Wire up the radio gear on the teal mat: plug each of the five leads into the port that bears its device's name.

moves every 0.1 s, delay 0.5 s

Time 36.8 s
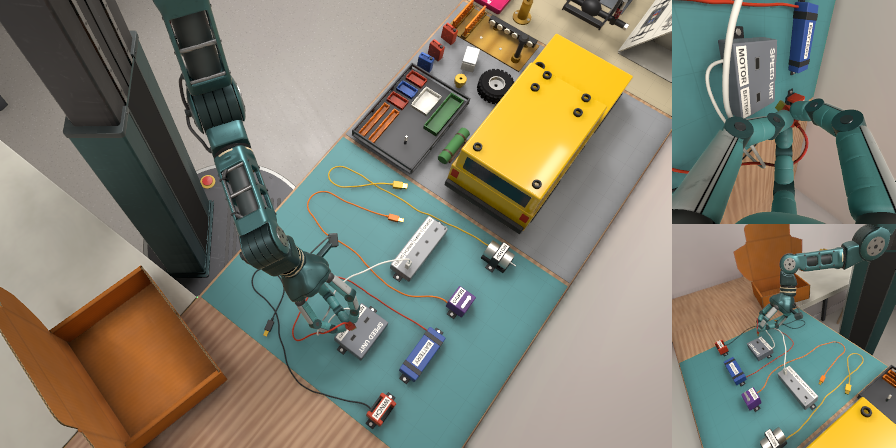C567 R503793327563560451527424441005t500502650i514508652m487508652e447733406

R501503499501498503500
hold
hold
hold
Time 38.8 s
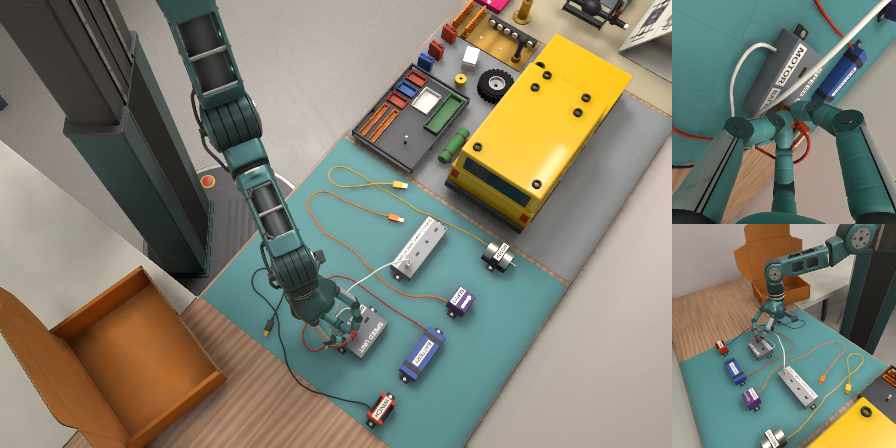C567 R503801325557575465561433458005t500502650i514508652m487508652e455727394

R501510500
R501510500
R501511501
R501513501
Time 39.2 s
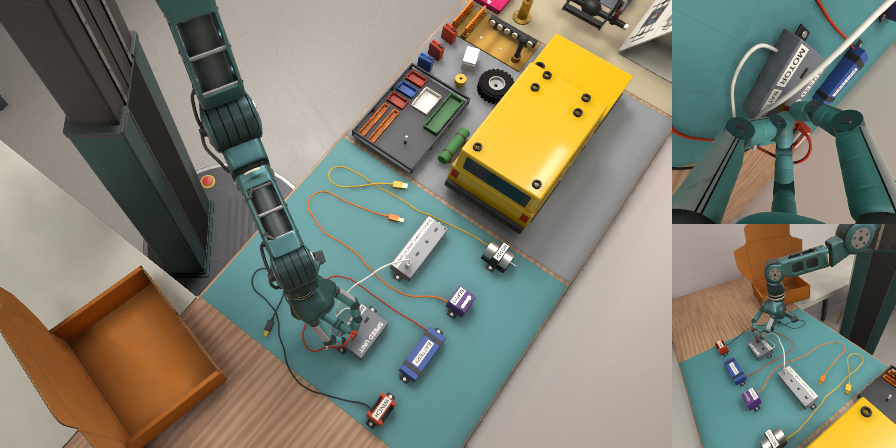C567 R503802325557574465561433458006t500504648i513507652m487507651e455727394

R501515501t500508495i480488488m520489488
R502516501t500504498i485491492m515492492
Rt500503498i486492493m514492493
Rt500500501i490495496m509495496
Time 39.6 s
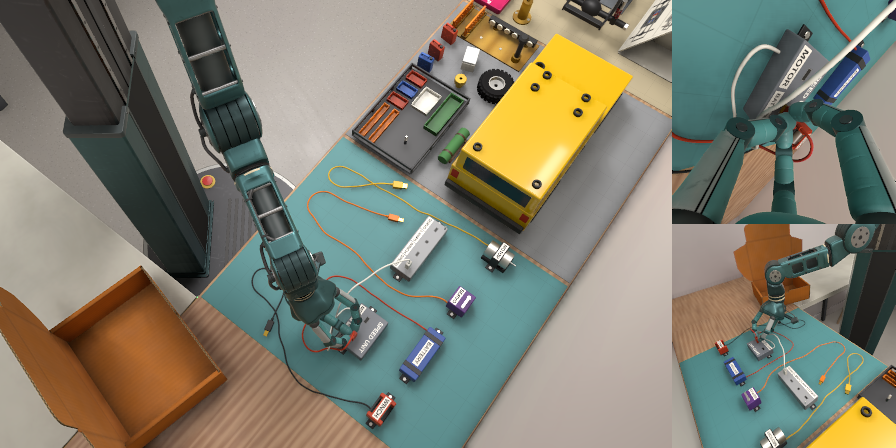C567 R503803324558574465561432458006t500505648i513507651m487507651e455726393

Rt500497502i494496498m506497498
hold
Rt500498501i493496497m507496497
R501504501t500501500i492495496m508495497
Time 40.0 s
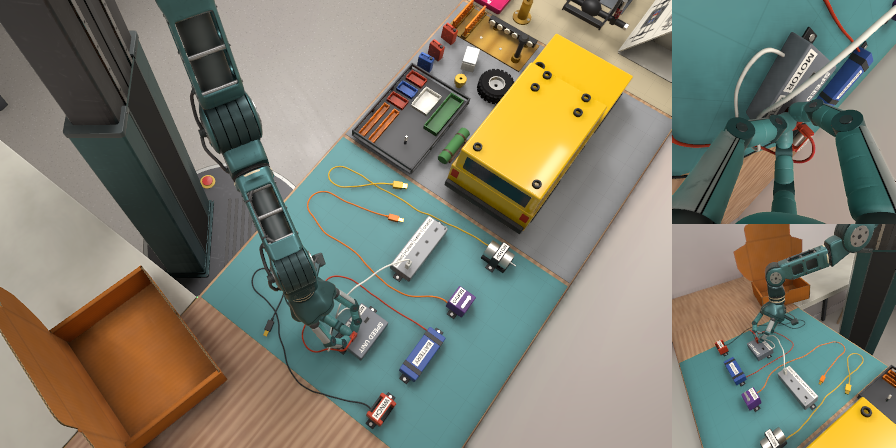C567 R503804324558573464561432459006t500505648i513507651m487507651e455726393

R500500502t500501499i491495495m509495496
R500497501t500502499i490494495m510494495
R501495501t500503498i489493494m511493494
R501495501i488493494m512493494
